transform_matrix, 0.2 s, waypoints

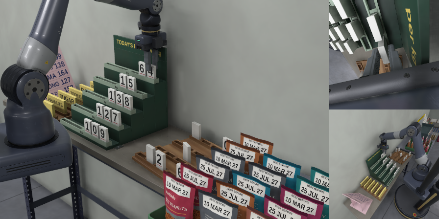R 531 134 245, -1 0 -100, 96 29 -1, 20. Base. Camera -165 -1448 762, 40 84 -37, 90 -43 -2
matrix: -0.289 0.957 -0.009 0.531 0.957 0.289 0.001 0.134 0.003 -0.008 -1.000 0.245; gripper: 0.020
base: 0.000 0.000 0.000

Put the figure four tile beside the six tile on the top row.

matrix: -0.289 0.957 -0.007 0.531 0.957 0.289 0.001 0.134 0.003 -0.007 -1.000 0.245; gripper: 0.027
